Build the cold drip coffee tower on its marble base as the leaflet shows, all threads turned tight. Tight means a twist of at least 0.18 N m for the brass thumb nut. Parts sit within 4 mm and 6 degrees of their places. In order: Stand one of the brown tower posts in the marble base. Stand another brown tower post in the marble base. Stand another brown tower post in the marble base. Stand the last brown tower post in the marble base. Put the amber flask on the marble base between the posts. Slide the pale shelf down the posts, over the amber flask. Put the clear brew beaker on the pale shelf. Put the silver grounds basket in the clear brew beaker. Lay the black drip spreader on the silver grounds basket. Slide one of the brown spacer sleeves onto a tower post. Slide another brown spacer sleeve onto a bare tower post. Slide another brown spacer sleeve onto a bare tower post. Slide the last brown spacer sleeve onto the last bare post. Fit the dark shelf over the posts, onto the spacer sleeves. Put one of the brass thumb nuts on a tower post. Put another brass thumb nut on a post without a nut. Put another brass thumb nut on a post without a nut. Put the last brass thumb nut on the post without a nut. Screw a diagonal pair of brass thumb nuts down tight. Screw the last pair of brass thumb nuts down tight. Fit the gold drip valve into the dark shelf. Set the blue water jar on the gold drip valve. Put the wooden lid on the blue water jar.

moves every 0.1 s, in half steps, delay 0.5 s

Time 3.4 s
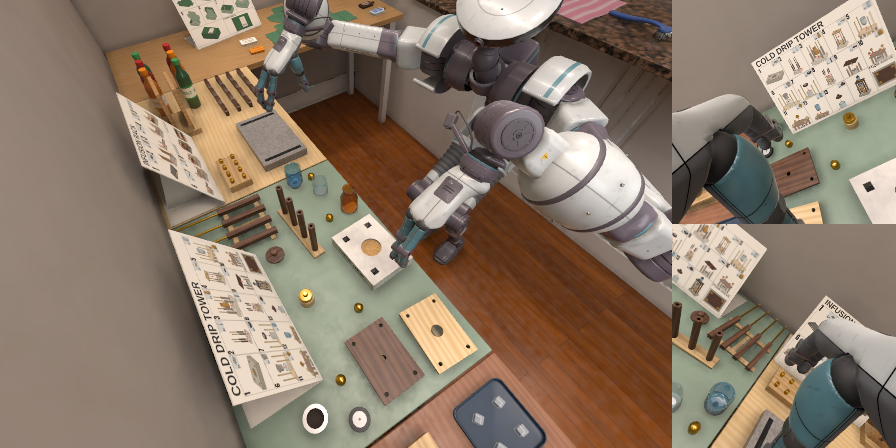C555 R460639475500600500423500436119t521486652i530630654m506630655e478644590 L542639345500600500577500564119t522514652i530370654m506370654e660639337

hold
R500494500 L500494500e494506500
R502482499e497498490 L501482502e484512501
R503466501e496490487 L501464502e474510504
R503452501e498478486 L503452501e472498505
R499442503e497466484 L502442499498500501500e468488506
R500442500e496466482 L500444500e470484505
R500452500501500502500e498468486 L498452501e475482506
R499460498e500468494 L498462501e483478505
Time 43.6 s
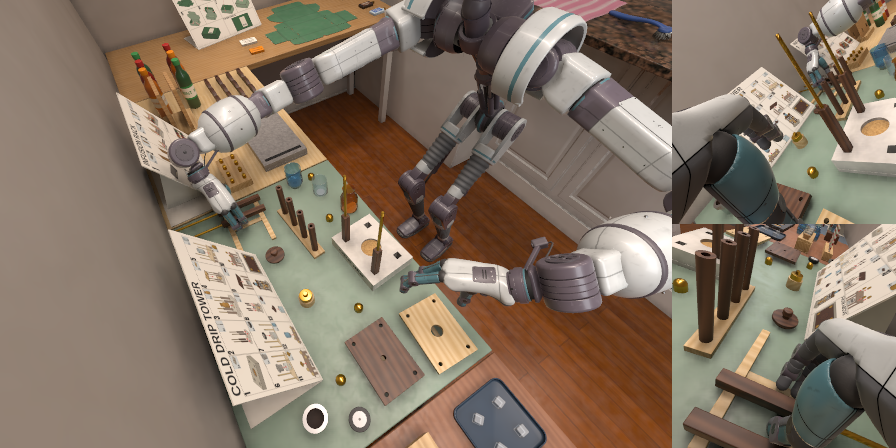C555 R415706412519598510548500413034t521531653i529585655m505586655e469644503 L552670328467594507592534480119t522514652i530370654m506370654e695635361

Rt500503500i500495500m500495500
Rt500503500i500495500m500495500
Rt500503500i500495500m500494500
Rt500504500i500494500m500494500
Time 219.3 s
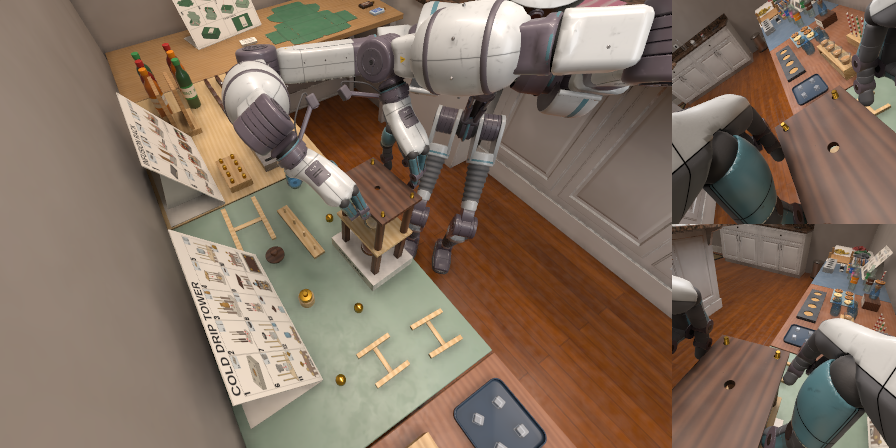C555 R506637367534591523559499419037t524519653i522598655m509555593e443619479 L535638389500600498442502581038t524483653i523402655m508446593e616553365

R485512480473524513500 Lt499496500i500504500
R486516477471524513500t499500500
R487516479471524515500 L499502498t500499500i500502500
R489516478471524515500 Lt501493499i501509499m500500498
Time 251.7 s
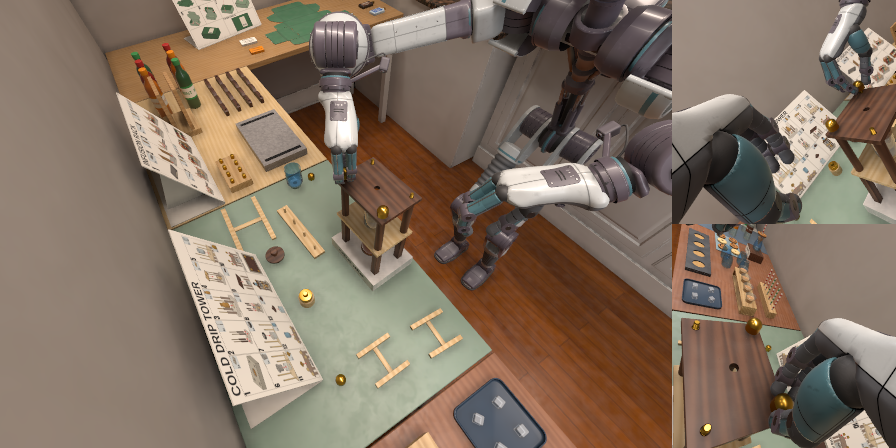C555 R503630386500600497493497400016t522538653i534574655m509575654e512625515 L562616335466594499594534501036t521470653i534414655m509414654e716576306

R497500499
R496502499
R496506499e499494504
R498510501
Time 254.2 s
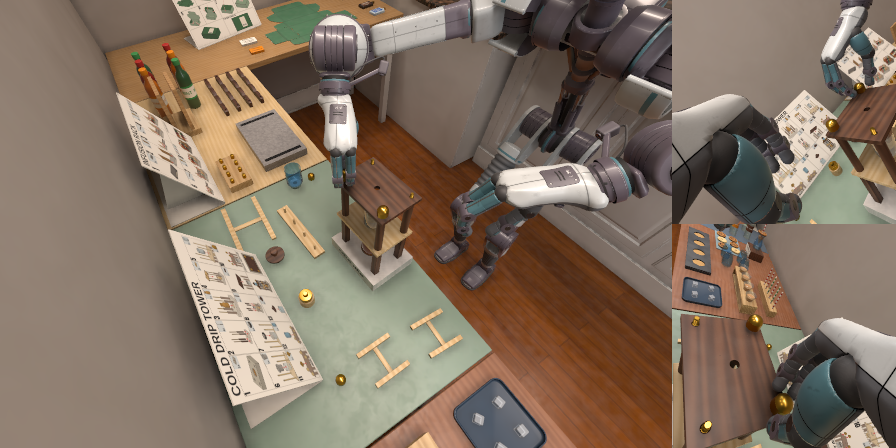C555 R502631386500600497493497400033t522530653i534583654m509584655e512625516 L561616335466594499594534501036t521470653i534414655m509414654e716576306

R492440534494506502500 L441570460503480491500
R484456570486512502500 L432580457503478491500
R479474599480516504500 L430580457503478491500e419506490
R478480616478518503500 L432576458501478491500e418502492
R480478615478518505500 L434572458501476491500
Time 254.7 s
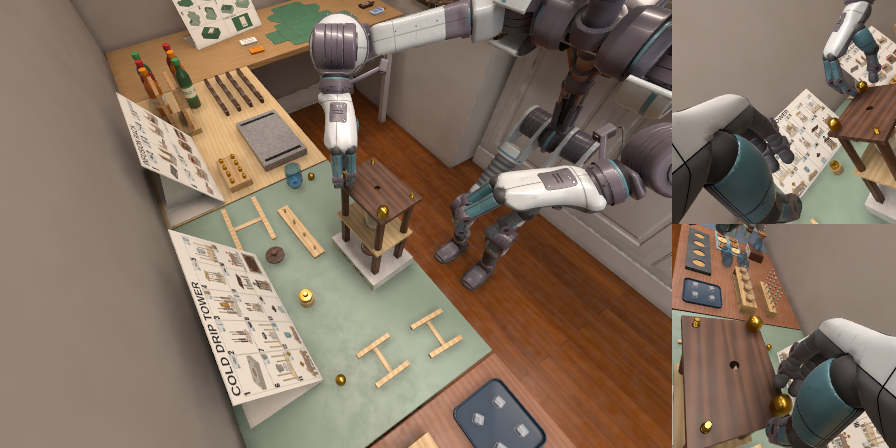C555 R503629386500600497493497400036t522529653i534586654m509587655e512624516 L560618334467594499594533504039t521472653i534412655m509412654e715576306

R479482614478518505500 L436576455501476491500
R480482609478518505500e560482649 L432578452502476493500
R480484609478518503500e568468650 L432580452501478491500
R484486589482514504500 L433578454503478491500
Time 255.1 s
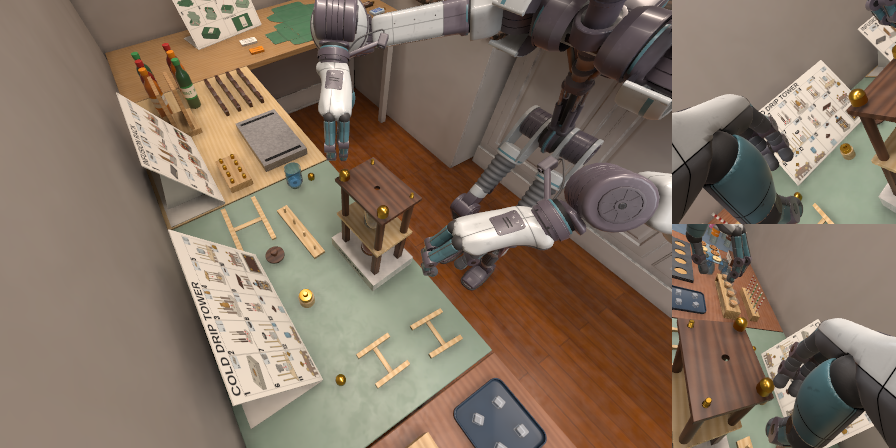C555 R499621400497599487485487402036t522530653i534586654m509587655e514623529 L547634325474597498595526518044t521474653i534410655m509410654e700577304

R492494549 L434578456503476491500e409522512
L432576452502476493500e404524516
L431580448501476491500e404528520
L434588450503478491500e402538522
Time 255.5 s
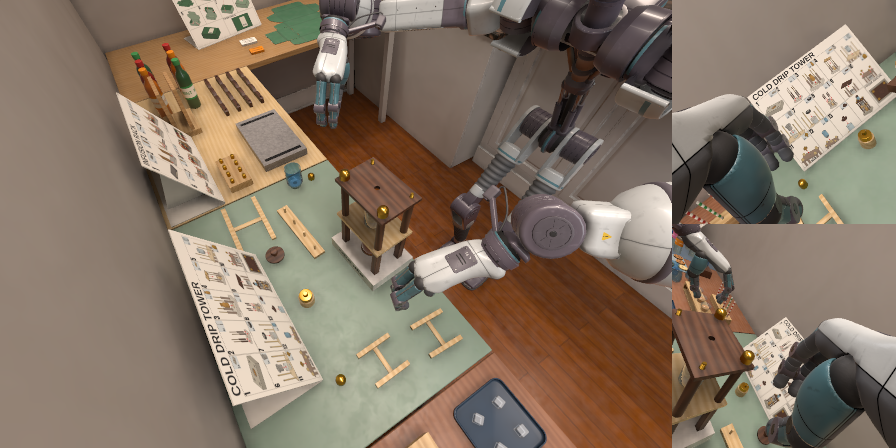C555 R495616422491596473474472408036t522530653i534586654m509587655e523622558 L534649316480598497592520534044t521474653i534410655m509410654e683580303

L431574453502478493500e404534528
L434574456501478491500
L434576458501476491500
L433576454501476491500
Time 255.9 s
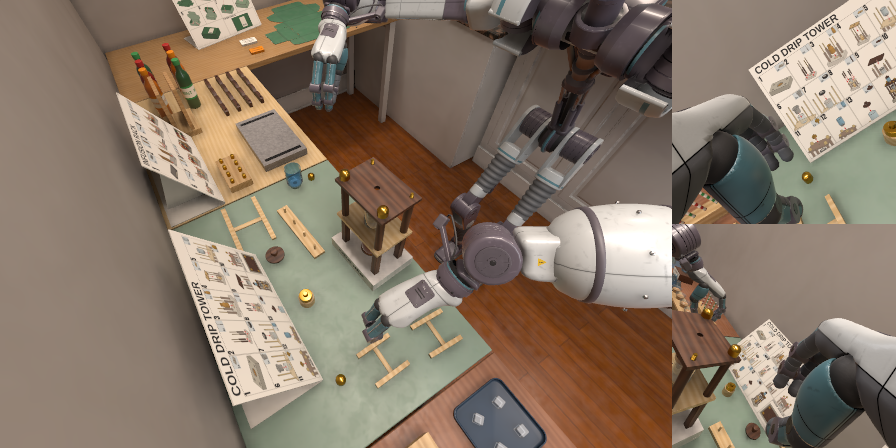C555 R493615431488594468470466411036t522530653i534586654m509587655e531617574 L522664307487599497587512548044t521474653i534410655m509410654e665584305

L432582452499476492500e399556557
L446564462500482494500e416544552
L471532482
hold
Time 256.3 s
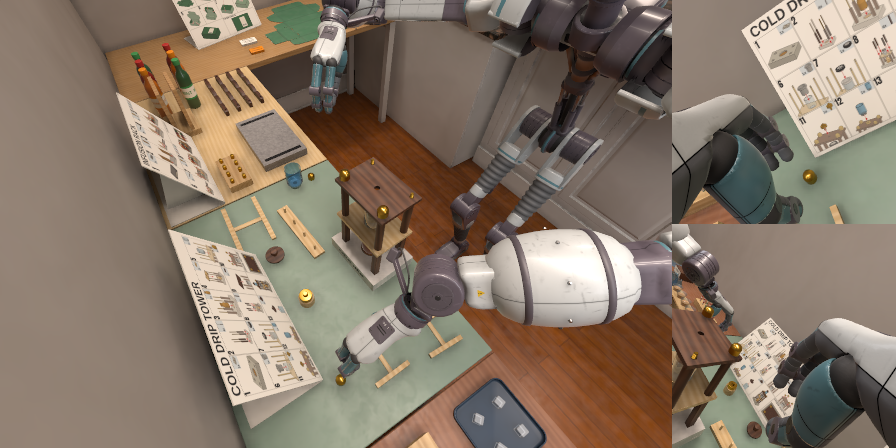C555 R493615430488594468470466411036t522530653i534586654m509587655e530618573 L509680297495600499579504561044t521474653i534410655m509410654e646591310

hold
hold
hold
hold
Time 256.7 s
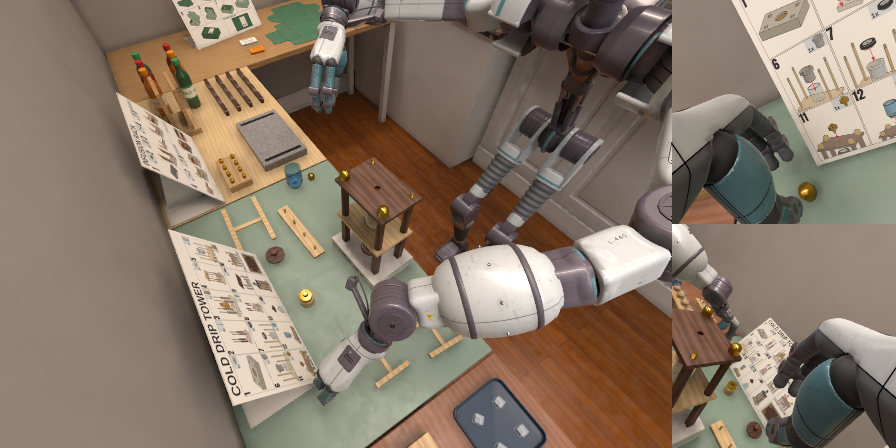C555 R492615430489594468470466411036t522530653i534586654m509587655e530617573 L498694289501600501570498572044t521474653i534410655m509410654e626602321

R496502501
R496502501
L500498500
hold
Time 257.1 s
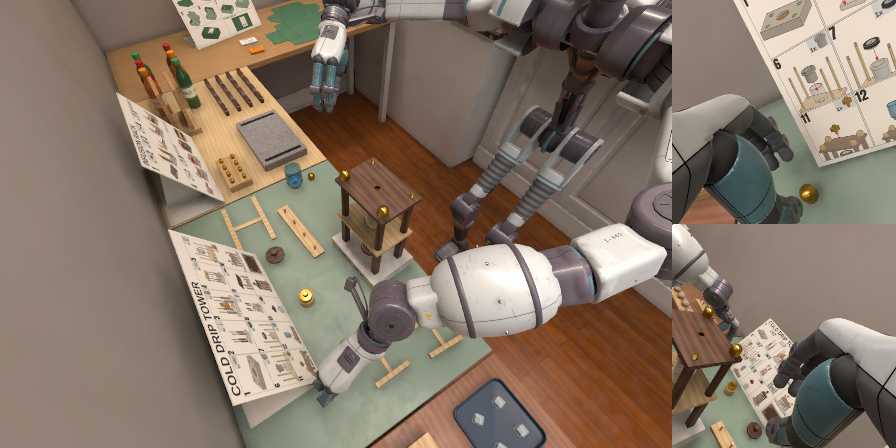C555 R493615430488594468470466411036t522530653i534586654m509587655e530617573 L498694289500600500570500572044t521474653i534410655m509410654e625603322

hold
hold
L498536501
L498568501
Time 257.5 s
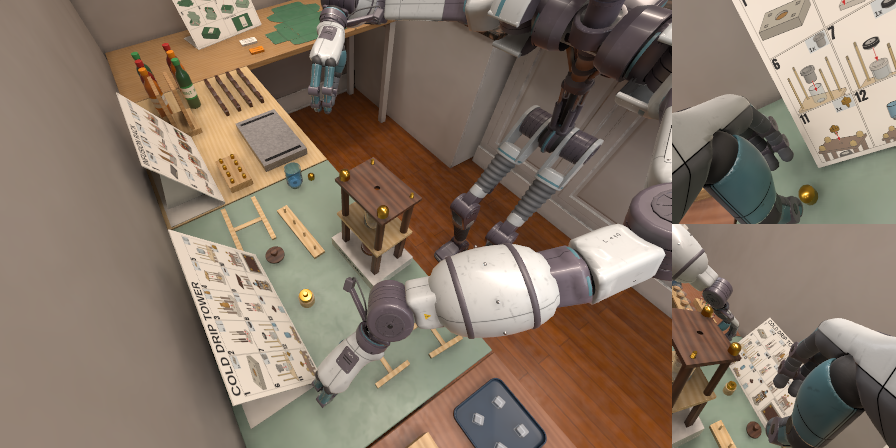C555 R492615430488594468470466411036t522530653i534586654m509587655e530617573 L497694289501600500570500572044t521474653i534410655m509410654e625603321

L501588502
L499568498e487536512
L500540500e492518509
L501516502
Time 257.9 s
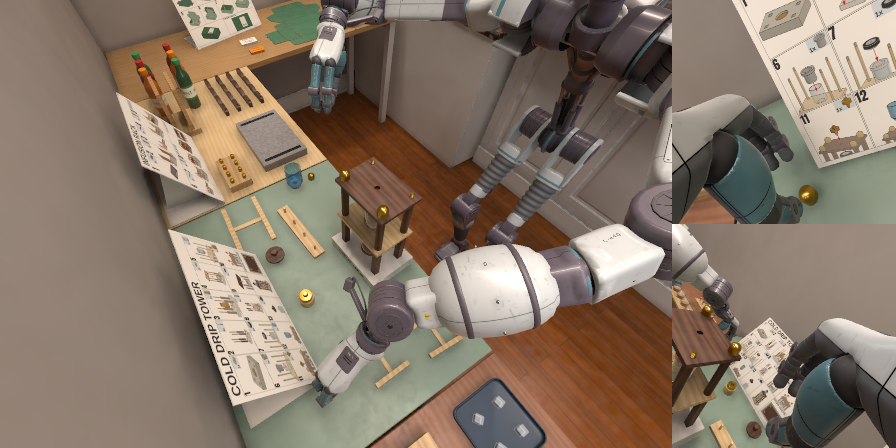C555 R492615430489594468470466411036t522530653i534586654m509587655e530617573 L497694289500600500570500572044t521474653i534410655m509410654e625603322

hold
Lt500498500i500502500m500501500
Lt500494500i500505500m500504500
hold
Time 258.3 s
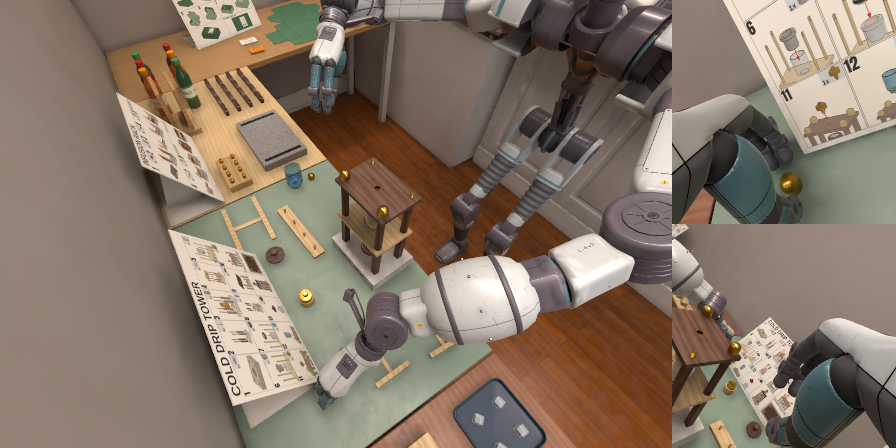C555 R492616430489594468470466411036t522530653i534586654m509587655e530618573 L497709289501600500570499572044t521474653i534410655m509410654e622611324

Li500505500m500504500
Lt500496500i500505500m500504500
Li500505500m500504500
Lt500496500i500505500m500504500
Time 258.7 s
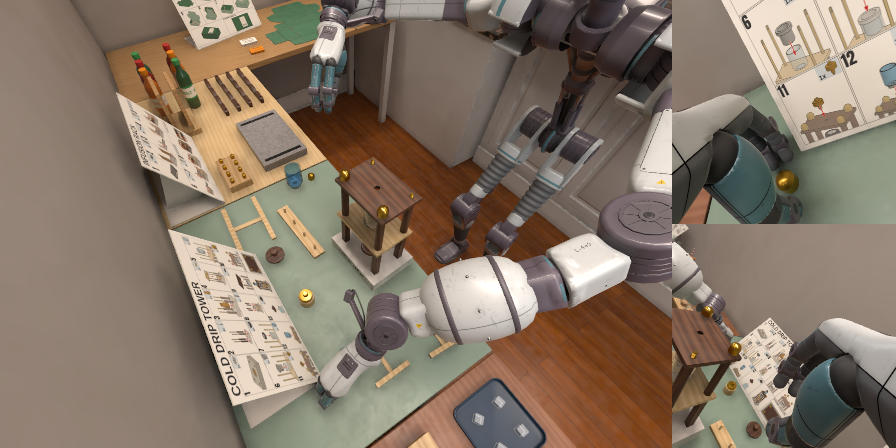C555 R492615430488594468470466411036t522530653i534586654m509587655e530617573 L497710289500600500570500572042t521473653i534411655m509410654e622612325

Lt500496500i500505500m500504500
Lt500496500i500505500m500504500
Lt500496500i500505500m500504500
Lt500499500i500505500m500504500
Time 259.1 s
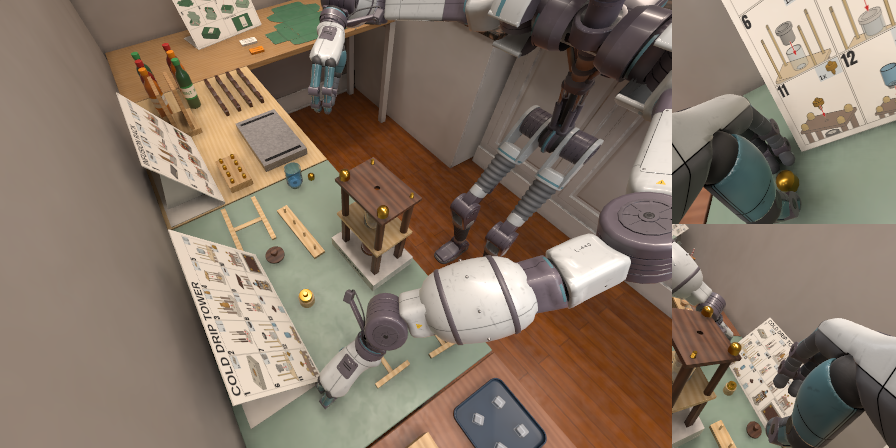C555 R492615430488594468470466411036t522530653i534586654m509587655e530617573 L497710289501600500570500572030t521467653i534417655m509416654e622612325

Lt500501500i499500500m500504501
Lm500504501
Lm500505500
Lt500496499i500503499m500502499
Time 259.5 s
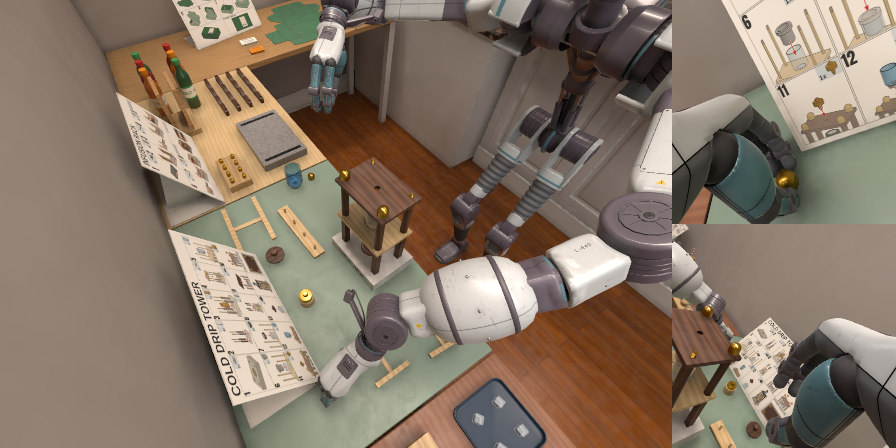C555 R492615430488594468470466411036t522530653i534586654m509587655e530617573 L497710289501600500570500572022t521464653i534423655m509421654e622612325

Lt501489498i500506499m499503498
hold
hold
Lt501490497i499506498m500504498
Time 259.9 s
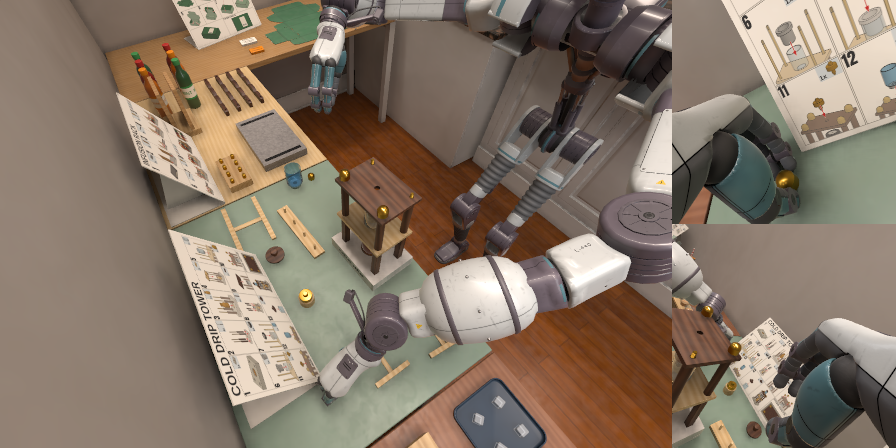C555 R492615430488594468470466411036t522530653i534586654m509587655e530617573 L497710289500600500570500572020t521465653i533423655m509425655e622612325

Lt501489497i499507498
hold
Lt501488497m500504498
Li498507498
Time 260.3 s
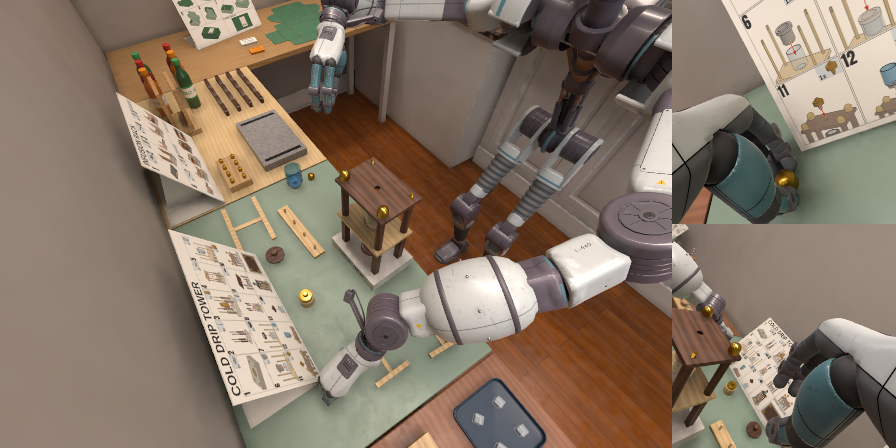C555 R492615430488594468470466411036t522530653i534586654m509587655e530617573 L497710289501600500570500572017t521463653i534425655m508426654e622612325

hold
L503500501m500505498
Lt501487496i499508497
hold
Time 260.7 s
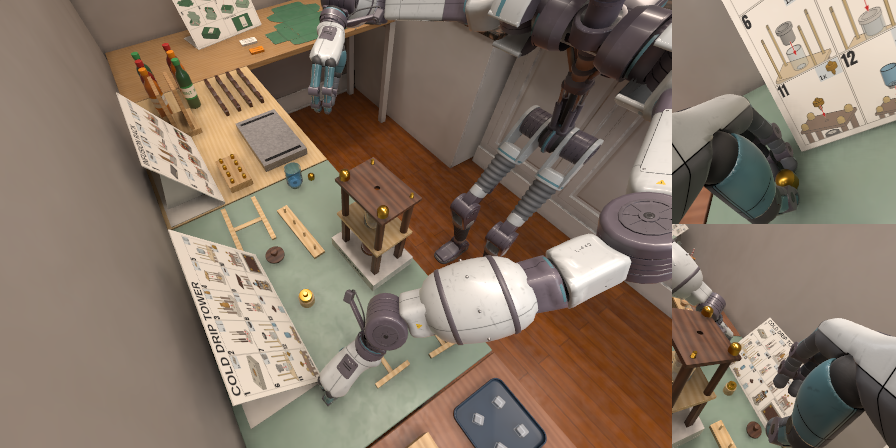C555 R492615430488594468470466411036t522530653i534586654m509587655e530617573 L497710289500600500570500572016t522462653i534425655m509426654e622612325

hold
L500498500t501487497
Lt501486497
L503478503i498508497
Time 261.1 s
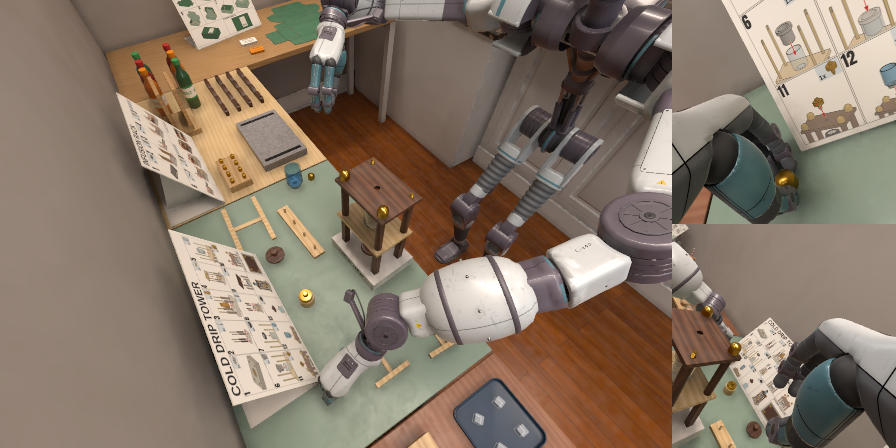C555 R492615430489594468470466411036t522530653i534586654m509587655e530617573 L497710289500600500570500572016t521462653i534425655m509426654e622612325

L507444510500504500500t502485496i498509497
L520414523500510500500m499506497e546438467
L539406544500518500500e561430455
L553408561500524500500e577430453
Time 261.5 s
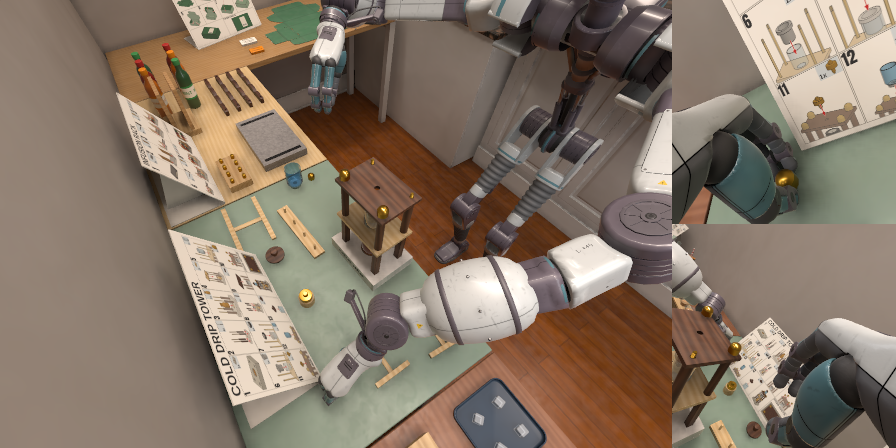C555 R492615430488594468470466411036t522530653i534586654m509587655e530617573 L498710289501600500570500572016t521462653i534425655m509426654e622612324

L559414567502528499500e580438456
L557414566502528499500e578442463
L555414567502528499500e576446470
L555412567502528499500e572446475
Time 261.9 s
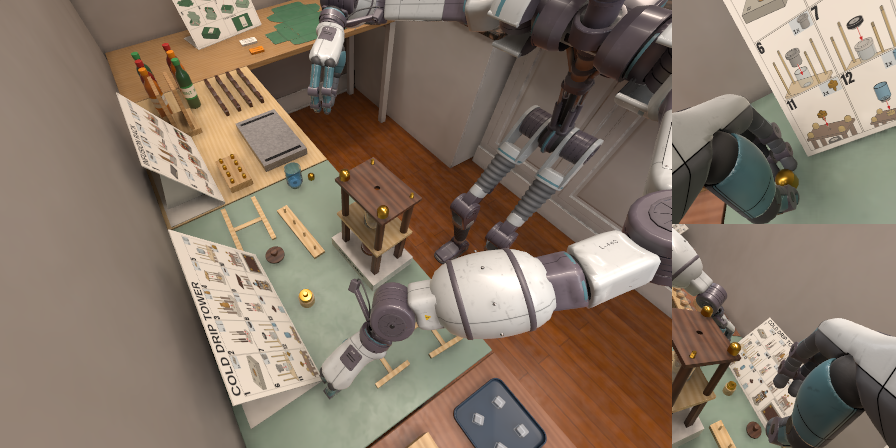C555 R492615430489594468470466411036t522530653i534586654m509587655e530617573 L500698292500600500573500569015t521462653i534425654m509426654e626606321

L557410566504528499500
L557414568504528499500
L557414566502528499500
L554412565502528499500i498510497m500505499e558454490
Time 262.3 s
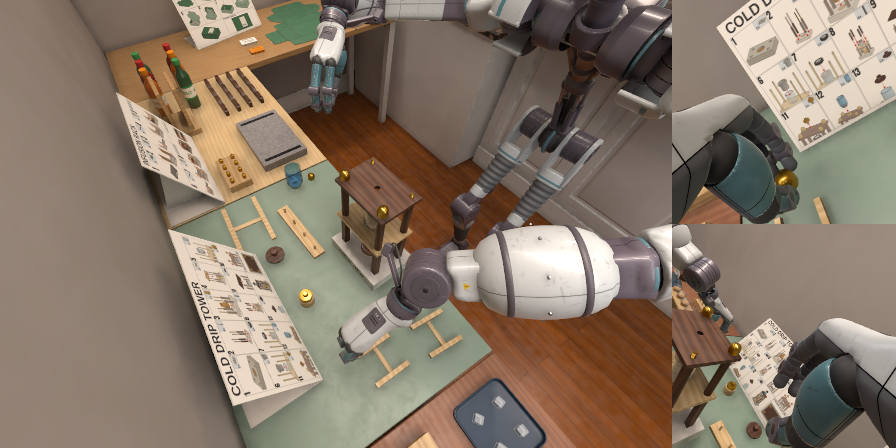C555 R492615430489594468470466411036t522530653i534586654m509587655e530618573 L511681306499600499584502554015t521462653i534425654m508427653e642592312

L555414567501526497500
R500500500 L555412567501526497500
L555410569501528497500
L550420560504526499500e545472496
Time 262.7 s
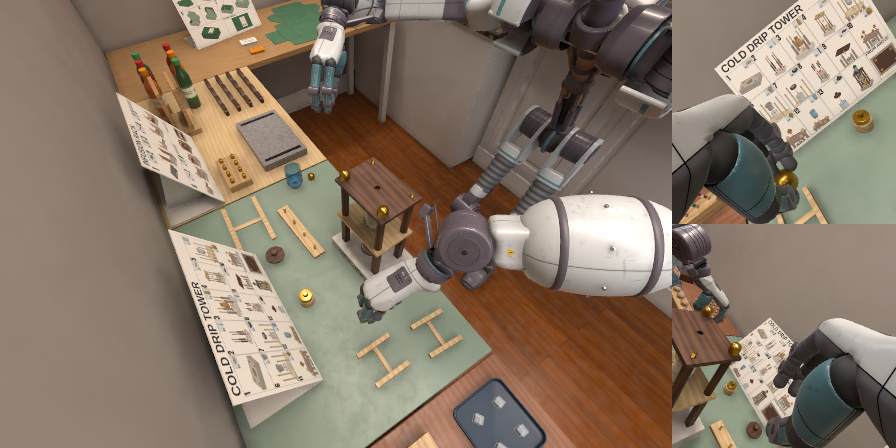C555 R492615430489594468470466411036t522530653i534586654m509587655e530617574 L522663319498600499593502537015t522462653i534425654m508427653e656583308

L539438551504522499500e532474502
L528452542502516499500
L525458540501516497500
L522454550502518499500
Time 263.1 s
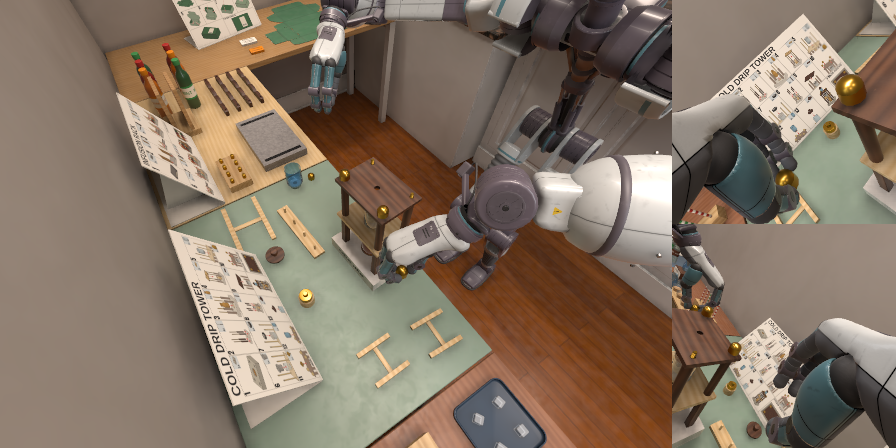C555 R492615430489594468470466411036t522530653i534586654m509587655e530618573 L532646332498600499598502520015t522462653i534425655m508426654e668575306

L521452567502524499500
L510460585502526499500e485480507
L495474598500528500500e463482510
L482498596500526500500e451492509
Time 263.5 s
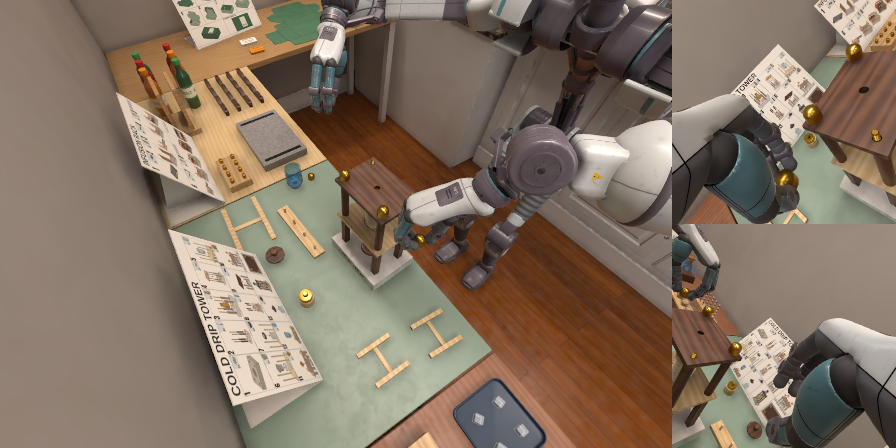C555 R492616430489594468470466411036t522530653i534586654m509587655e530617573 L540634342498600499600503506015t522462653i534425655m508426654e675570306

L479518580502522499500e451498509
L485526553502516499500e464506505
L493516525
hold
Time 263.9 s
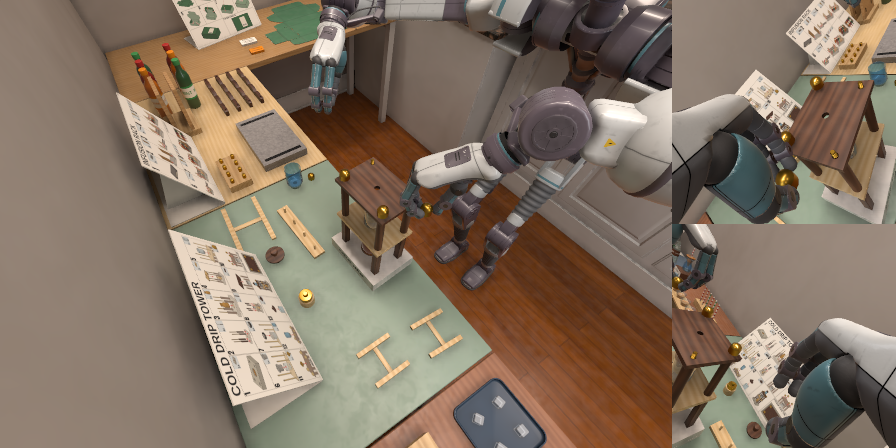C555 R493615430488594468470466411036t522530653i534586654m509587655e530617573 L543625356497600501599503489015t522462653i534425655m508426654e676567306

hold
hold
L500508500502500499500
L500516500
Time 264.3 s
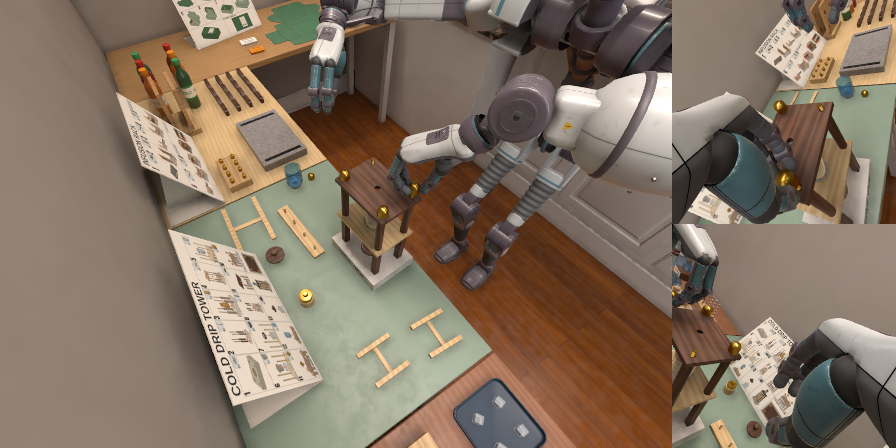C555 R492616430489594468470466411036t522530653i534586654m509587655e530617573 L539628371498600500597502476015t522462653i534425655m508426654e667566308

L501518497
L501514497
L500512500
L500510500
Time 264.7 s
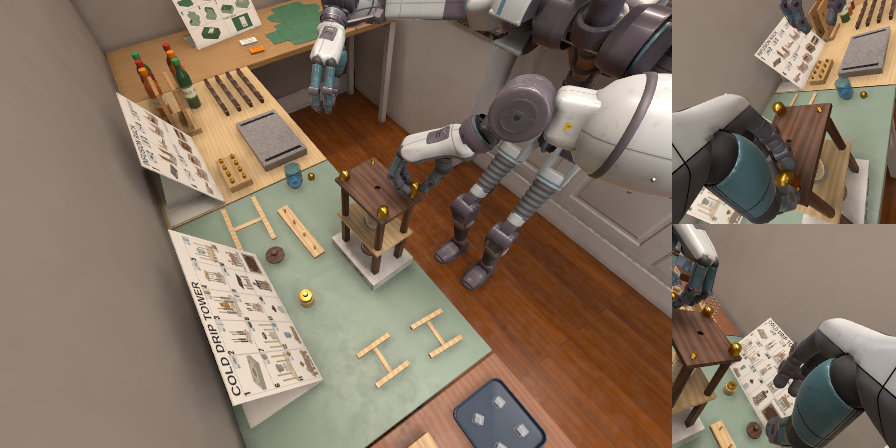C555 R492615430488594468470466411036t522530653i534586654m509587655e530617573 L540628371497600501597503476015t522462653i534425655m508426654e667566308

L500506500
L500502500
hold
hold
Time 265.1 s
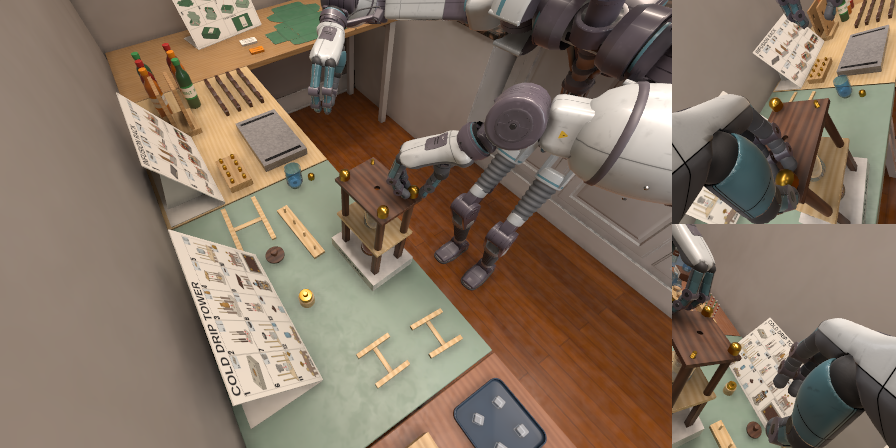C555 R492615430488594468470466411036t522530653i534586654m509587655e530617574 L540631371498600502597503476015t522462653i534425655m508426654e667568308

Lt500492498i499505498m500503499
Lt500501500i500501500m500501500
Li500499500m500499500
hold
Lt500500499i500499500m500498500
Lt500501500i500499500m500498500
Lt500505500i500495500m500494500
Lt500508500i500489499m500490499
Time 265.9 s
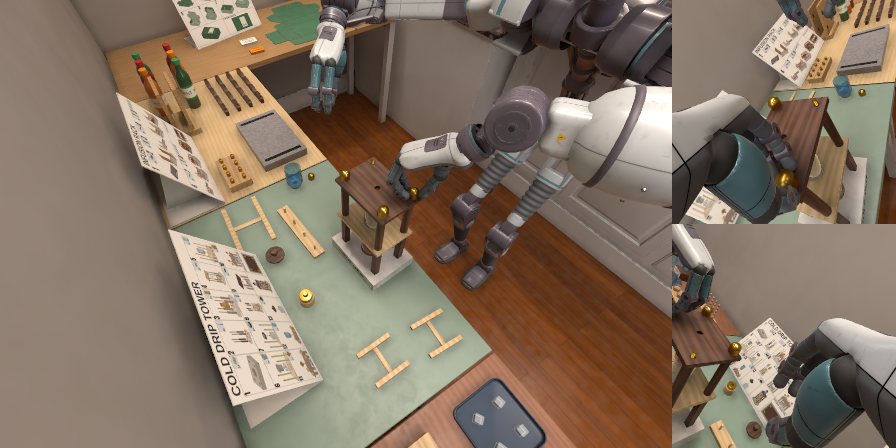C555 R492615430488594468470466411036t522530653i534586654m509587655e530617574 L540632371497600502597503476017t521463653i534424655m508426655e666569308

Li499491500m500491500
Lt500503500i499495500
hold
Lt500499500
R494524508502494499500t500497500i500504500m500503500 L501484497
R482564522508486499500t500496500m500504500 L504454492501498502500e515480502
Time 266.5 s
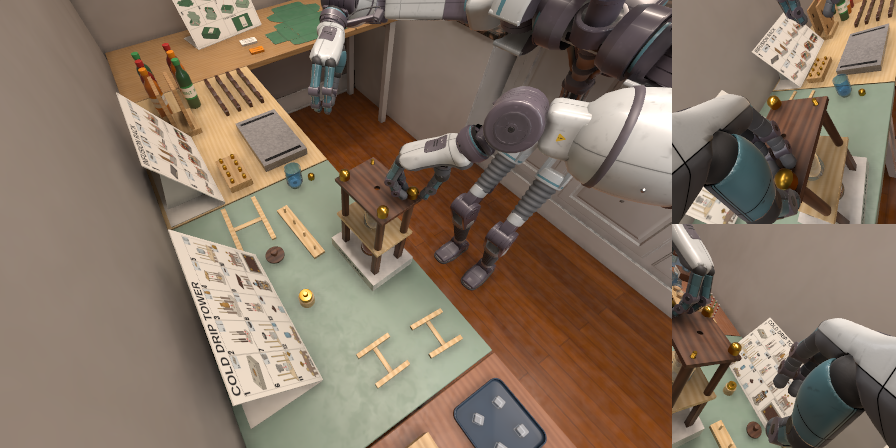C555 R492615430488594468470466411036t522530653i534586654m509587655e530617574 L540632371498600502597503476028t521468653i534418655m509419654e666569308

R472598536512478498500 L515440474500494506500e539478498
R469608541514476498500 L534452449502488512500e578496488
R469610541515476500500 L552472425502484518500e609522480
R472608536515476500500 L558478412503482522500e622532482
R472610536516476499500 L559482408503482522500e620534489
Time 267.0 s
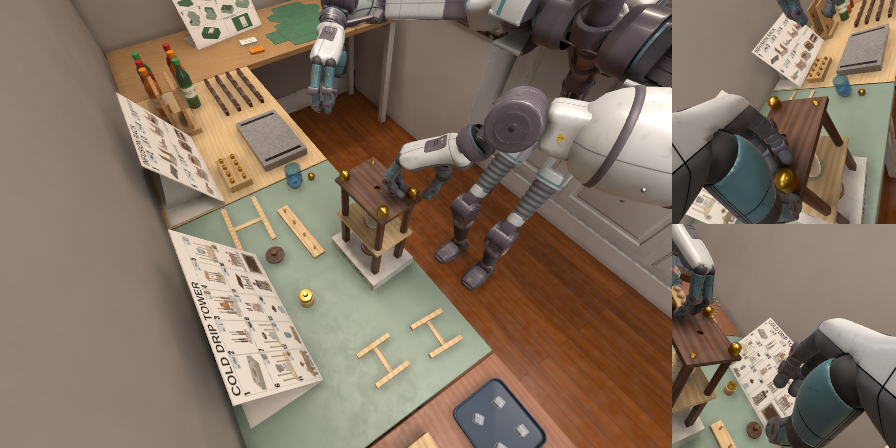C555 R492617431489594468471466410037t522529653i534587655m509587655e531617574 L540632371498600502597503476036t521471653i533413655m509414655e667569308

R470614539516474499500 L558486410503482522500e620538496
R466606540515476500500 L555476414501482523500
R471614541516476499500 L557482415501482523500
R470610539516476499500 L546486433501486516500
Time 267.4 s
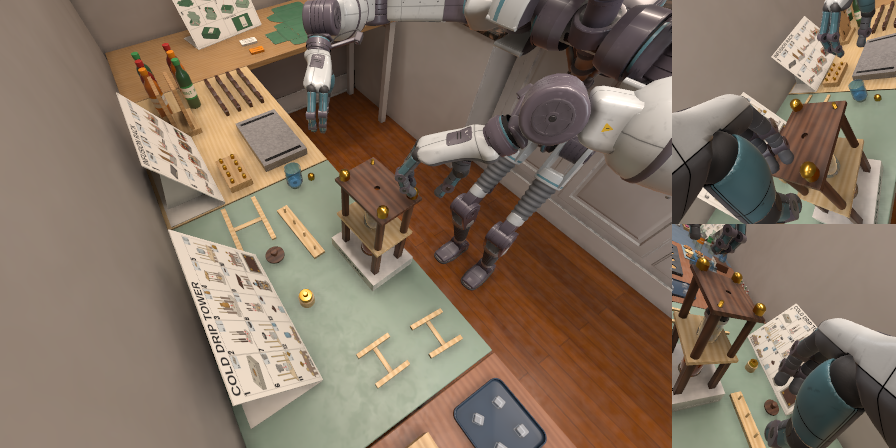C555 R486637439494597475485474404044t521526653i534590655m509591655e534620578 L545622362490599502598511482036t521470653i533413655m509414655e680568306

R470610539516476499500 L524494463501492508500
R470610537516476499500 L503500491501498502500
R466614540517476501500
R474590531513480500500e492522473
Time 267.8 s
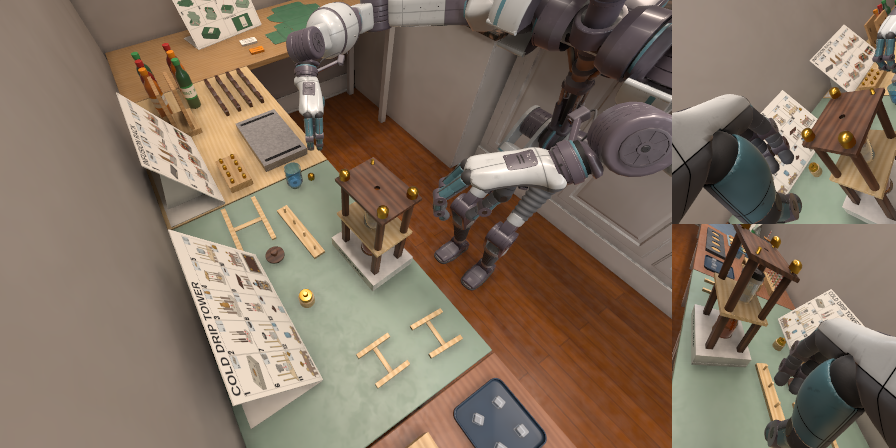C555 R480660446498599484502484401044t522526653i534590655m509591655e535625577 L556618344473596501596527495036t521470653i533413655m509414655e705575305

R488546516e493508485
hold
hold
hold
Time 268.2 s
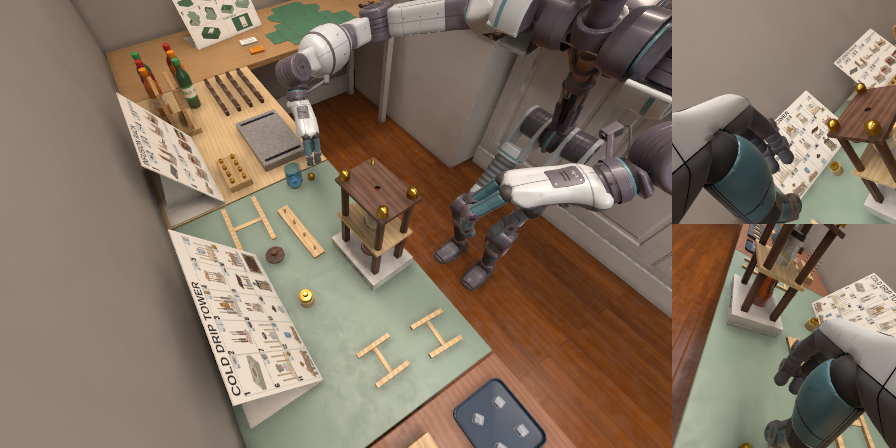C555 R475681455500600494519494402044t522526653i534590655m509591655e534633572 L562616335466594499594534502036t521470653i533413655m509414655e716580306

hold
hold
R499500503 L498500501
R501498502 L498500501
